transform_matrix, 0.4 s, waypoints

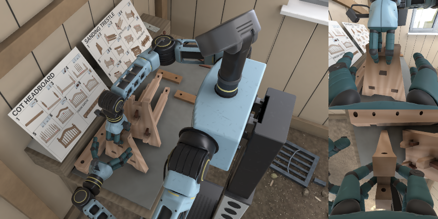R 401 115 238, 0 0 -100, -1 -100 0, 21, tips 19 -17 130, 19 20 131, -19 19 131, -19 -18 131. L 395 176 253, 10 -99 -2, -99 -10 0, 112, tips 18 71 128, 19 -71 128, -19 -71 128, -19 71 128. Base. Camera -14 578 1201, 26 -55 -80, -91 -42 0
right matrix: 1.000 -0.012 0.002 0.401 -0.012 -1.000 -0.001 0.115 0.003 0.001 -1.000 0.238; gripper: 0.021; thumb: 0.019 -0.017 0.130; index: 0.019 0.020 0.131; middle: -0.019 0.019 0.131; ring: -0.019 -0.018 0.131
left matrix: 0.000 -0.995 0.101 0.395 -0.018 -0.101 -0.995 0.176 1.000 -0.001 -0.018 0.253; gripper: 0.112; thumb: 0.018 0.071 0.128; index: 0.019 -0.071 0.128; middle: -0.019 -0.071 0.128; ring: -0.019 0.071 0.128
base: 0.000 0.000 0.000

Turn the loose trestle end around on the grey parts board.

right matrix: 1.000 -0.003 0.001 0.398 -0.003 -1.000 -0.002 0.110 0.001 0.002 -1.000 0.237; gripper: 0.006; thumb: 0.019 0.011 0.115; index: 0.019 -0.024 0.102; middle: -0.019 -0.024 0.101; ring: -0.019 0.024 0.101
left matrix: 0.001 -1.000 -0.004 0.397 0.002 0.004 -1.000 0.127 1.000 0.001 0.002 0.251; gripper: 0.111; middle: -0.019 -0.072 0.128
